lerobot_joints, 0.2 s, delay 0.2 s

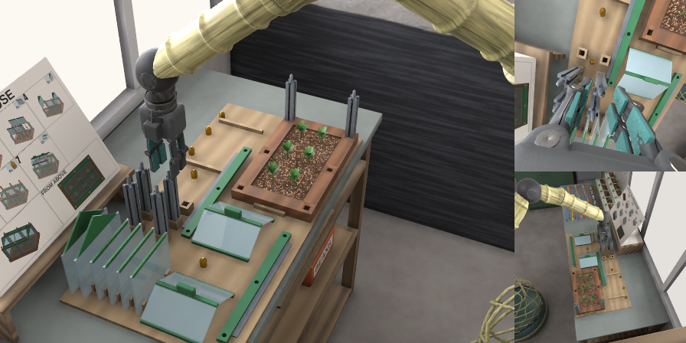R joints 128 -6 -17 82 22 -50 97, 867 -301 197, 0 0 -100, -89 46 0, 36. Torso joints 635. Camera 701 896 1188, -2 -76 -65, -100 3 -1
{"j1.pos": 128.0, "j2.pos": -6.0, "j3.pos": -16.6, "j4.pos": 82.4, "j5.pos": 22.0, "j6.pos": -49.6, "j7.pos": 96.8, "grip.pos": 32, "t1.pos": 635.4}

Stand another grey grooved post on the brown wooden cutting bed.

{"j1.pos": 125.2, "j2.pos": -5.8, "j3.pos": -16.0, "j4.pos": 82.4, "j5.pos": 22.6, "j6.pos": -46.7, "j7.pos": 96.5, "grip.pos": 32, "t1.pos": 635.4}
